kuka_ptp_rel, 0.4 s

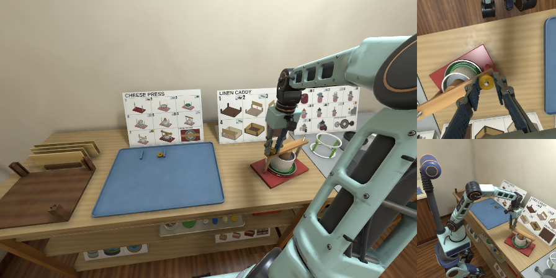R joints 61 26 48 99 158 -66 169, 461 -196 175, -1 -2 -100, -9 100 -1, 30. Torso joints 285. Base. Head -7 40. Camera 5 125 632, 77 -9 -64, -12 -99 0

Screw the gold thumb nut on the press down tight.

PTP_REL {A1 0.63, A2 0.44, A3 0.76, A4 -0.22, A5 -0.16, A6 -0.34, A7 -3.30}
GRIP(41.7)
